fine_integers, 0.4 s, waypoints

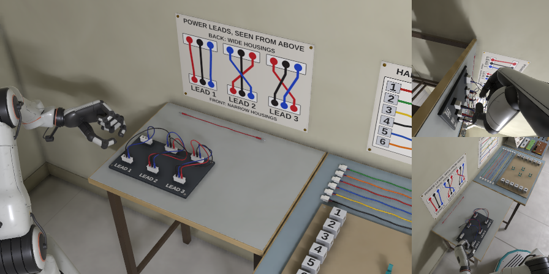R 528 303 875, 28 -87 -41, 96 25 12, 5, tips 24 48 155, 25 86 157, 9 61 105, -14 58 92, -31 56 83. Base. Camera -66 -1007 2030, 45 62 -64, 78 -62 -6
52801,30251,87472,13207,15876,-7167,453,2423,4793,15485,2532,8606,15678,852,6147,10467,-1390,5751,9223,-3072,5631,8348,0,0,0

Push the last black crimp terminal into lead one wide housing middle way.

56263,31981,90706,18057,14929,-6115,484,2430,4798,15484,2524,8553,15673,832,6162,10499,-1391,5759,9342,-2990,5534,8401,-2,3,0
